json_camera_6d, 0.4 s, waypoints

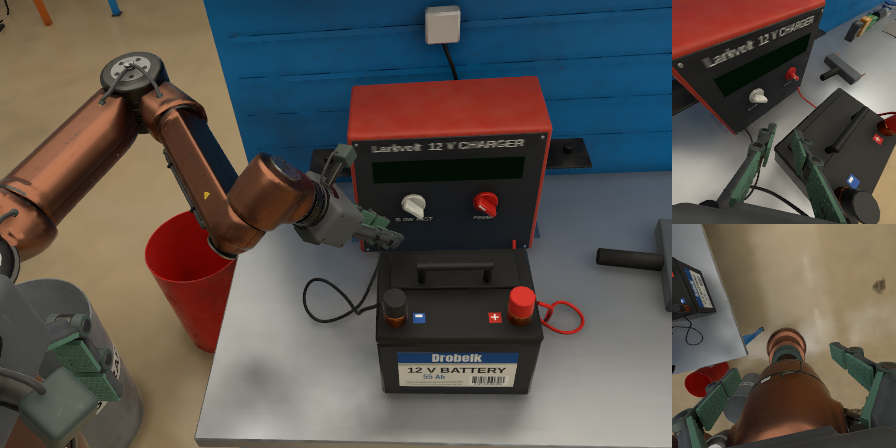R -178 183 409, 11 69 71, -7 72 -69, 138. L 76 11 975, 61 20 77, 51 63 -58, 29. Camera 1785, -11 -70 -71
{"right": {"position": [-0.178, 0.183, 0.409], "rotation": [0.991, -0.026, -0.127, -0.070, 0.720, -0.691], "gripper": 0.138}, "left": {"position": [0.076, 0.011, 0.975], "rotation": [0.604, -0.746, -0.281, 0.514, 0.634, -0.577], "gripper": 0.029}}

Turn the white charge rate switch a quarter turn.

{"right": {"position": [-0.177, 0.182, 0.410], "rotation": [0.992, -0.026, -0.127, -0.069, 0.719, -0.691], "gripper": 0.138}, "left": {"position": [0.093, -0.015, 1.083], "rotation": [0.605, -0.744, -0.283, 0.530, 0.642, -0.553], "gripper": 0.000}}
